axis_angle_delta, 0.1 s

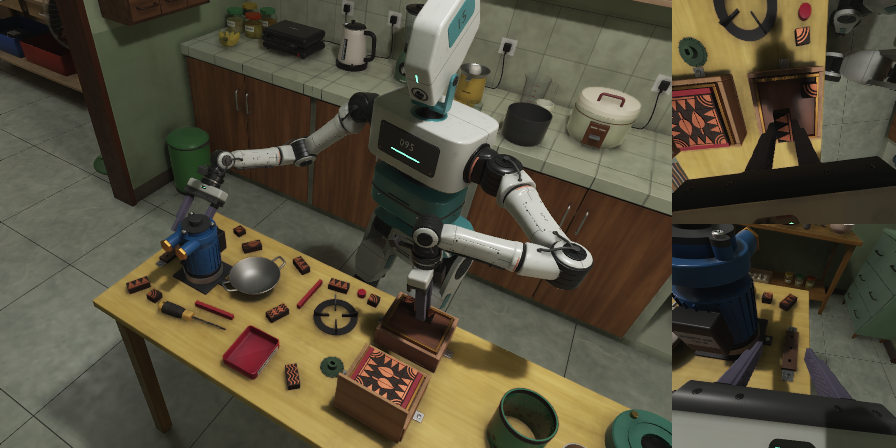R 621 -440 62, 73 22 -65, 28 -96 0, 78. L 357 279 134, -6 14 -99, -95 -31 1, 29. Base. Camera 1098 624 1056, -57 -51 -65, -71 70 7

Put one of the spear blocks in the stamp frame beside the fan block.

right position: -0.3 -0.1 0.3; rotation: 0.16 -0.98 0.08 0.3
left position: -0.3 0.0 0.2; rotation: 0.18 -0.98 -0.06 0.4; gripper: 1.9
base: -3.6 0.0 -1.6
